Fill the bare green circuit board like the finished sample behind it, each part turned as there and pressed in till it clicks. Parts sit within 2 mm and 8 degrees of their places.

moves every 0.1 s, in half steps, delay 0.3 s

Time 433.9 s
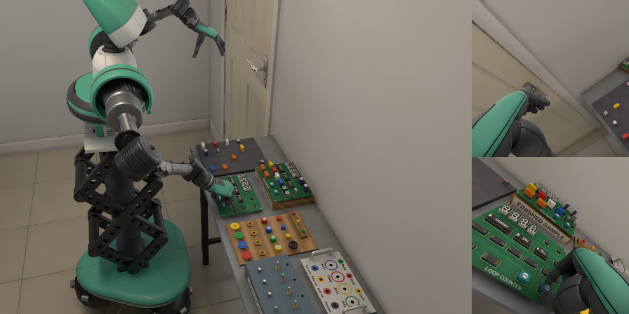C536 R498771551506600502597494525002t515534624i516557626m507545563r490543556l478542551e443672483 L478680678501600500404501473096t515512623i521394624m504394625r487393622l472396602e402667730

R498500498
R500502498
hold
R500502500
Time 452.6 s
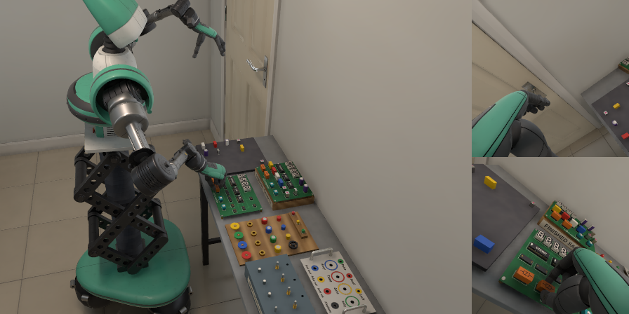C536 R491772576507600503597493525002t515535624i516558625m507546563r490542556l478542551e450691490 L478680678501600500404501473096t515512623i521394624m504394625r487393622l472396602e402667730

R498520496t506537480i507466480
R498524496t506537481r500501499
R498528496t505536481i507466480m500500499l500501499
R498530496
hold
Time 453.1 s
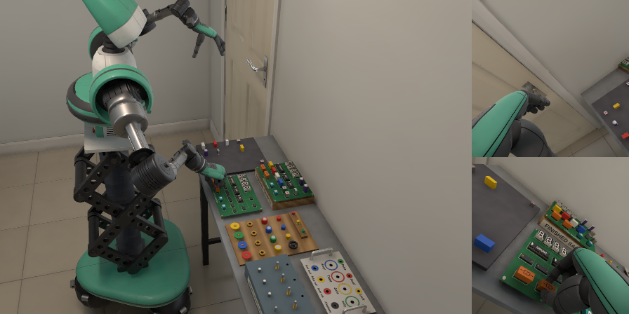C536 R491772576508600503596492525000t515536624i516557625m507545563r490542557l479541552e449692490 L478680678501600500404501473096t515512623i521394624m504394625r487393622l472396602e402667730

hold
R502512496t504528488i505473487
R504500498t501510497i501490497
R504498500t500499500i500501500
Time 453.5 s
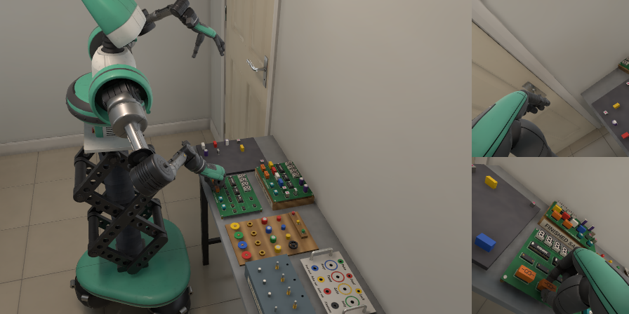C536 R490773576509600503596491525000t515537623i516558625m507545563r490543556l478542551e449692491 L477680678501600500404501473096t515512623i521394624m504394625r487393622l472396602e402667730

R502498500t500499500
R502496500t500499499i500502500
R502494500t500499499i500502500
R502486504t500498499i500504500
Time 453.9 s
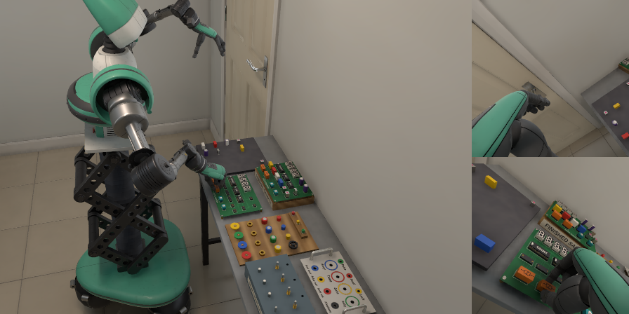C536 R491772576507600503597493525002t515535624i516558625m507545563r490543556l478542551e449692490 L478680678501600500404501473096t515512623i521394624m504394625r487393622l472396602e402668730

R504478512i500502500
R508472528
R511472548t500497500i499502500m500500502r500499502l500499501
R515476570500498502500t500497501i499503500m500497504r500498503l500498504
